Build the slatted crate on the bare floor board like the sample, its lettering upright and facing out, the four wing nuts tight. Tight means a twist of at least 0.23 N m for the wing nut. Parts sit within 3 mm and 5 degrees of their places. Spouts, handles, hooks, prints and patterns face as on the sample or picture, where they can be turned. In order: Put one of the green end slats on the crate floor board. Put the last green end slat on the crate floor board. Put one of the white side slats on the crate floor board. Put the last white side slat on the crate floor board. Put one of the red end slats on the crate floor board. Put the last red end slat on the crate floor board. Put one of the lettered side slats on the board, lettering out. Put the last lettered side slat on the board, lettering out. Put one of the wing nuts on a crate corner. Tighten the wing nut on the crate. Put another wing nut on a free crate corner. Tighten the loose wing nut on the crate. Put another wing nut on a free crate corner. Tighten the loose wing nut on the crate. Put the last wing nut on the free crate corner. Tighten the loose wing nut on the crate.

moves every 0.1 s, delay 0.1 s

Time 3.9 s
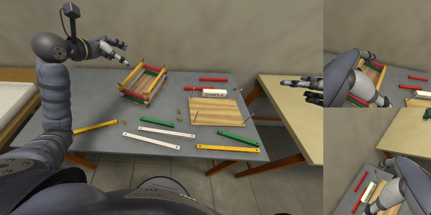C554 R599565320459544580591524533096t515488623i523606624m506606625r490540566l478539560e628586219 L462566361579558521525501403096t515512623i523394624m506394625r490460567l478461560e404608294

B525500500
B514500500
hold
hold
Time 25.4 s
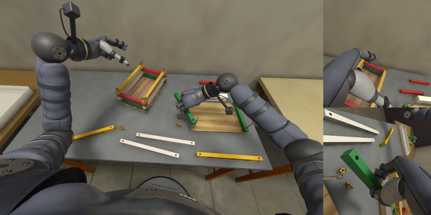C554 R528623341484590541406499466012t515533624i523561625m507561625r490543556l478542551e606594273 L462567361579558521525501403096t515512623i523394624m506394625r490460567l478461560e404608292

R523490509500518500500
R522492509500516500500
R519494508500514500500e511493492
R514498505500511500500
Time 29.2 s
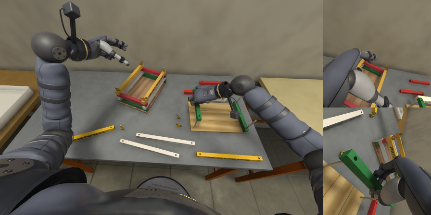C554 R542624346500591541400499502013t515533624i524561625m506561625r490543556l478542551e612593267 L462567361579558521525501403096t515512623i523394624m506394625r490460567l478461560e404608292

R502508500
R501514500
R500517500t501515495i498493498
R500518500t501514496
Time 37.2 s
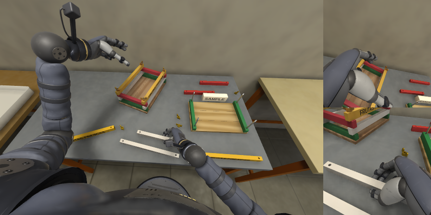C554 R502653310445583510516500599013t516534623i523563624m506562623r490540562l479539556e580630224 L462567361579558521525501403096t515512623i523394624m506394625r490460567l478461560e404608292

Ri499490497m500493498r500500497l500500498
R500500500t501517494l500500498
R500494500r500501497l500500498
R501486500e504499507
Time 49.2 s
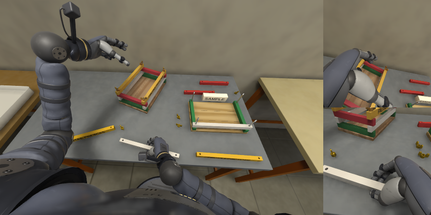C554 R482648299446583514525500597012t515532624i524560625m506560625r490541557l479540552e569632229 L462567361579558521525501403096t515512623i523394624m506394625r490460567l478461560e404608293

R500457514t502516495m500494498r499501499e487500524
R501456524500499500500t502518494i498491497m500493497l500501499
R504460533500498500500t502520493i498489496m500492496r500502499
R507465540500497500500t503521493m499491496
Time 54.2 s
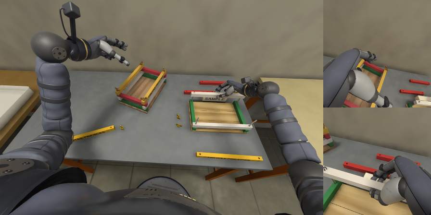C554 R577633366445583505505498600012t515532624i524560626m506560625r490543556l478542551e605605261 L462567361579558521525501403096t515512623i523394624m506394625r490460567l478461560e404608292

R500524501
R500518500499500500500
R500511500t502516495i498491497m500493497
R500505500t501505499i499497499m500498499
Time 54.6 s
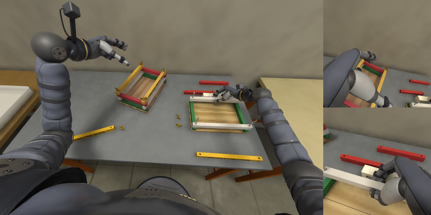C554 R577642367445583503505500600012t515532624i524560626m506560625r490543556l478542551e603607261 L462567361579558521525501403096t515512623i523394624m506394625r490460567l478461560e404608292

Rt500499500i500501500m500501500
R500500500t500498500i500502500m500502500
Rt500497500i500503500m500503500
Rt500496500i500504500m500504500
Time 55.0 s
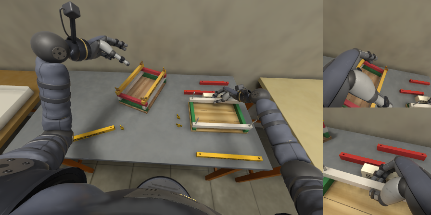C554 R577643367445583503505500600017t514530624i524562626m506562625r490543556l478542551e603607261 L462567361579558521525501403096t515512623i523394624m506394625r490460567l478461560e404608292

Rt500494500i500507500m500506500r500498504l500498504
Rt501496500m500505500r500499504
Rr500498507l501498508
Rr500500504l501499504
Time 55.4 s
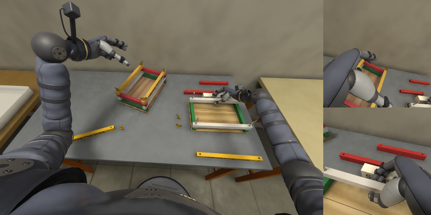C554 R577643367445583503505500600029t515524625i524569626m506568625r490542560l478540554e603607261 L462567361579558521525501403096t515512623i523394624m506394625r490460567l478461560e404608292

Rr500501503
Rr500500502l500500502
hold
hold
R500493500r500499501
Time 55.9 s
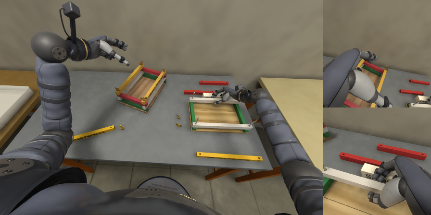C554 R577643367445583503505500600030t515524624i524569626m506569625r490541565l478539560e603607261 L462567361579558521525501403096t515512623i523394624m506394625r490460567l478461560e404608292

R499487501500500499500
R497485505500500494500
R493487509499500489500r500500501
R489490512499500484500
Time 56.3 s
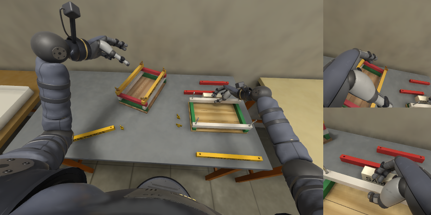C554 R576638368450586503505500600030t515524624i524569626m506569625r490540565l478539560e603605264 L462567361579558521525501403096t515512623i523394624m506394625r490460567l478461560e404608293

R488493514499500482500
R487495515499500481500
R488497515499500481500
R487499515499499481500
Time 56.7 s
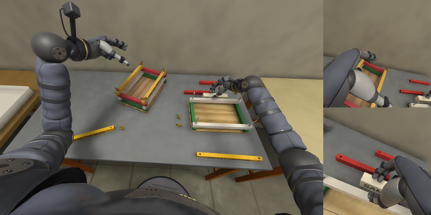C554 R572636374474597501505500600030t515524624i524569626m506569625r490540566l478539560e600601273 L462567361579558521525501403096t515512623i523394624m506394625r490460567l478461560e404608292

R487500515499500481500
R487500515499500481500
R487501515499500480500
R488502515499499480500
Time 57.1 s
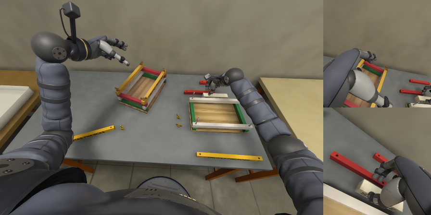C554 R568636380502600499505501600030t515524624i524569626m506569625r490540566l478539560e592598283 L462567361579558521525501403096t515512623i523394624m506394625r490460567l478461560e404608292

R488503515499499481500
R488504515500500481500
R487506514500500481500
R487507513499500482500
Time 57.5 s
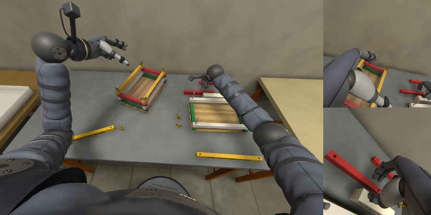C554 R563637387530595498505500600030t515524624i524569626m506569625r490540566l478539560e580594291 L462567361579558521525501403096t515512623i523394624m506394625r490460567l478461560e404608292

R489508512499500484500
R493509509500499488500
R496509505500499493500
R498505503
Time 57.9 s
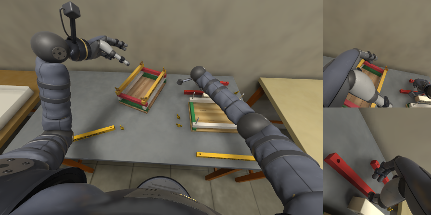C554 R560641391549587497504501600030t515524624i524569626m506569625r490540566l478539560e571592296 L462567361579558521525501403096t515512623i523394624m506394625r490460567l478461560e404608292

hold
hold
hold
R501507499
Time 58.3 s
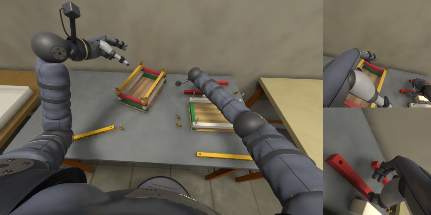C554 R560642392550587498504500600030t515524624i524569626m506569625r490540566l478539560e569592296 L462567361579558521525501403096t515512623i523394624m506394625r490460567l478461560e404608292

R501513499501500500500
R500519499
R500520499
R500519499
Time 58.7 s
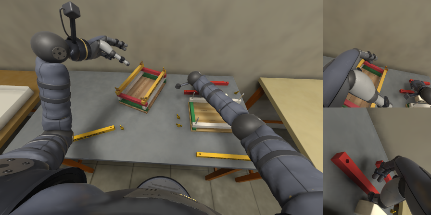C554 R560649392550587498504500600030t515524624i524569626m506569625r490540566l478539560e568594295 L462567361579558521525501403096t515512623i523394624m506394625r490460567l478461560e404608292

R500515500
R500508500
hold
hold
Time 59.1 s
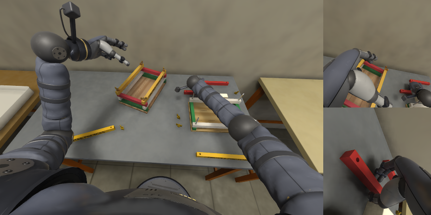C554 R560652392550587499504499600030t515524624i523569626m506569625r490540566l478539560e566595295 L462567361579558521525501403096t515512623i523394624m506394625r490460567l478461560e404608293

Rt500505500i501495500m500496500
Rt500512500i501488500m500488500
Rt500506499i500497499m500498499r500500499l500500499
Rt501513497i499493498m500495498r500500497l501501498
Rt502520493i498491496m500492496l501500497
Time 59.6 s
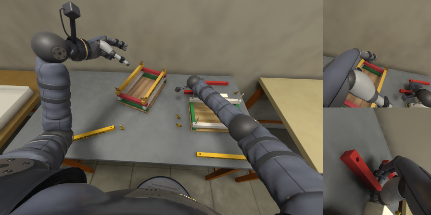C554 R560652392550587499504499600016t515531624i524563625m506563625r490540566l478539559e566595295 L462567361579558521525501403096t515512623i523394624m506394625r490460567l478461560e404608293

Rt502519494i499488497m499489497r500500497l501501497
Rr500500497
Rt502518493r500500497l501500498
Ri498490497r500500497l500500498
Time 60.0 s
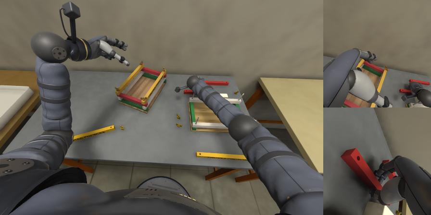C554 R560652392550587499504499600012t515533624i524561625m506561625r490540562l479540556e566595295 L462567361579558521525501403096t515512623i523394624m506394625r490460567l478461560e404608293

Rl500500498
Rr500501497l500500498
R501500500
R501495500t501519494r500501498l500501498e504496502
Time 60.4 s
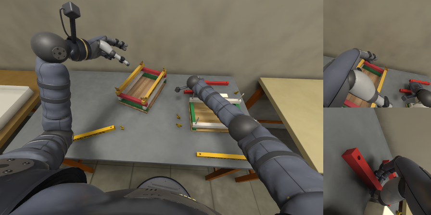C554 R560652392550587499504499600012t515534624i523561625m505561625r490541558l479540553e566595295 L462567361579558521525501403096t515512623i523394624m506394625r490460567l478461560e404608293

R501486500
R502470499500499500500t500512496i499493498m500494497r499501499
R504460495500496500500r499501499l500501499
R511460489500490500500t501514496
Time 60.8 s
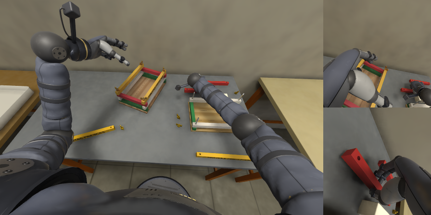C554 R561644391550587499503499600013t515533624i523561625m506561625r490542557l478541552e573593295 L462567361579558520525501403096t515512623i523394624m506394625r490460567l478461560e404608292

R518467482500484500500t501516494i499492497m500493496r500501499
R522476479499482500500t501518494i499491497m500492496
R522481478499481500500t501519493m500491496e548496475
R521484479500481500500r500501500e545493474
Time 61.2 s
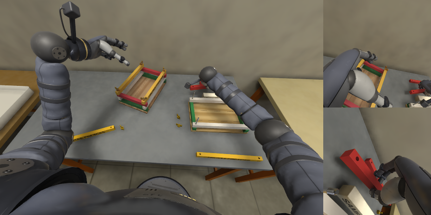C554 R568631384549587510480500598013t515533624i523561625m506561624r490542556l478542551e593592286 L462567361579558521525501403096t515512623i523394624m506394625r490460567l478461560e403608292

R521487478500481500500
R521489478499481501500
R522490479499481501500
R522490480500481501500
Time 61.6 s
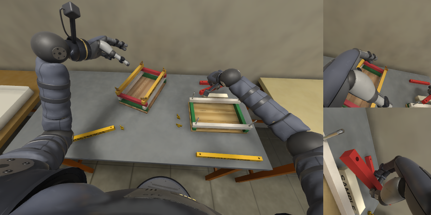C554 R576626376544587523453500588012t515533624i524561625m506561624r490543556l478542551e610589274 L462567361579558521525501403096t515512623i523394624m506394625r490460567l478461560e404608292

R522491479500481500500
R522492479500481500500
R522493479500481501500
R522494480499481501500
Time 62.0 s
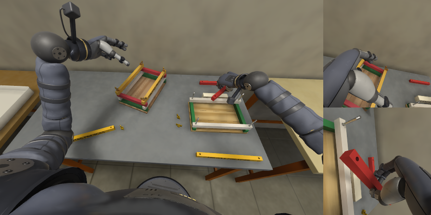C554 R585622367536586535430500572012t515534624i524561625m506561624r490543556l478542551e621582261 L462567361579558521525501403096t515512623i523394624m506394625r490460567l478461560e404608292

R522494480499481500500
R522494480500481500500
R522495480500481501500
R522496480499481501500
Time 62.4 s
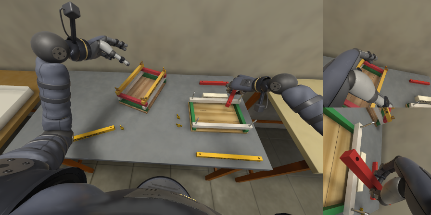C554 R594619359524587543413499550012t515534624i524561625m506561624r490543556l478542551e628577252 L462567361579558521525501403096t515512623i523394624m506394625r490460567l478461560e404608292

R522496480499481500500
R522497480500481500500
R521498480500481500500
R520500481500482500500
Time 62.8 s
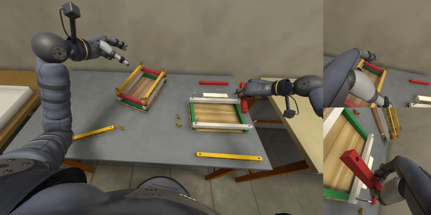C554 R603618350511587548403499524012t515534624i524561625m506561624r490543556l478542551e630575246 L462567361579558521525501403096t515512623i523394624m506394625r490460567l478461560e404608292

R518502483500484500500t502516494i499492497
R513504488500488500500t501514496i499493498m499492497
R508504493500493500500t501512496i499494498m500493497
R503503497499497500500
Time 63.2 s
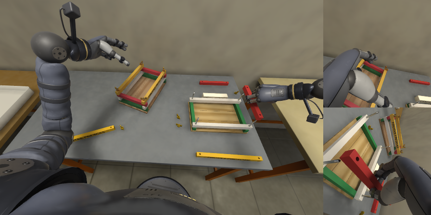C554 R610619344501587550400499504013t515533624i524561625m506561624r490543556l478542551e630575245 L462567361579558521525501403096t515512623i523394624m506394625r490460567l478461560e404608292

R501501499499499500500
hold
hold
R499502500500501500500
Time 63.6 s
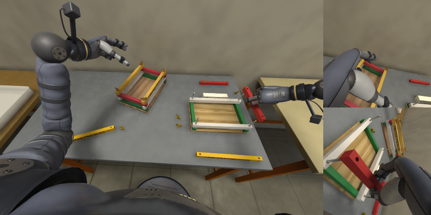C554 R610620344500587549400499502013t515533624i524561625m507561624r490543556l478542551e630575245 L462567361579558521525501403096t515512623i523394624m506394625r490460567l478461560e404608292

R498505500500502500500
R497507499499503500500
R498507499
R499507500500501500500
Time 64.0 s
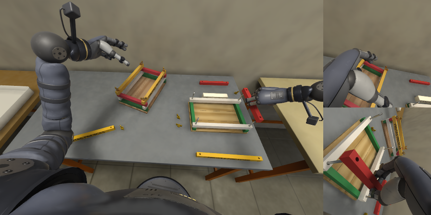C554 R609622343501588548400499505013t515533624i524561625m507561624r490543556l478542551e630576244 L462567361579558521525501403096t515512623i523394624m506394625r490460567l478461560e404608292

R500506500
R500503500
hold
R500500500
